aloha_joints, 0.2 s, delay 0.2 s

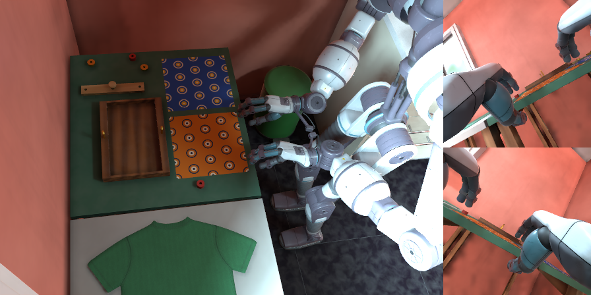R joints -20 35 -39 108 -109 -54 125, 341 -163 3, 82 0 -57, 57 0 82, 65, tips 21 16 153, 30 101 155, 6 101 155. L joints 3 32 -72 105 -93 -76 109, 340 23 8, 82 0 -58, -58 -1 -82, 65, tips 21 -15 153, 30 -101 155, 6 -101 154. Torso joints 560. Base. Camera 724 698 1349, -17 -48 -86, -98 16 11
[0.044, 0.557, -1.257, 1.826, -1.627, -1.319, 1.903, 0.55, 0.021, -0.015, 0.153, 0.030, -0.101, 0.155, 0.006, -0.101, 0.154, -0.355, 0.604, -0.684, 1.876, -1.898, -0.948, 2.181, 0.54, 0.021, 0.016, 0.153, 0.030, 0.101, 0.155, 0.006, 0.101, 0.155, 0.560, 0.000, 0.000, 0.000]

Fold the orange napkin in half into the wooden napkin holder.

[0.093, 0.534, -1.225, 1.770, -1.587, -1.269, 1.926, 0.55, 0.022, -0.015, 0.153, 0.030, -0.101, 0.155, 0.006, -0.101, 0.155, -0.277, 0.578, -0.676, 1.822, -1.865, -0.902, 2.180, 0.54, 0.021, 0.016, 0.153, 0.030, 0.101, 0.155, 0.006, 0.101, 0.155, 0.560, 0.000, 0.000, 0.000]
